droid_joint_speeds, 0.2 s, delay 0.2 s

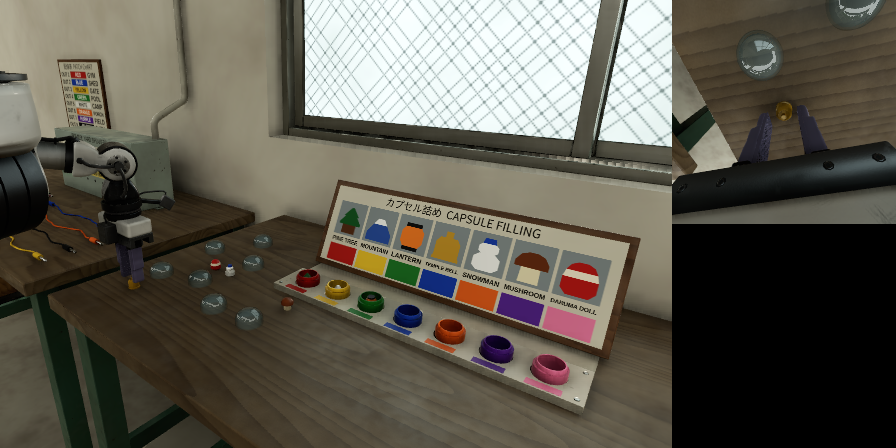R joints -107 95 101 126 -87 -78 -20, 512 273 32, 0 1 -100, 2 -100 -1, 32. Torso joints 643. Base. Camera 137 -526 416, 75 58 -33, 62 -79 2

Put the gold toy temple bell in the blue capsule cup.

[0.00, 0.00, 0.00, 0.00, 0.00, 0.00, 0.02, 0.92, 0.000, 0.000, 0.000, 0.00]
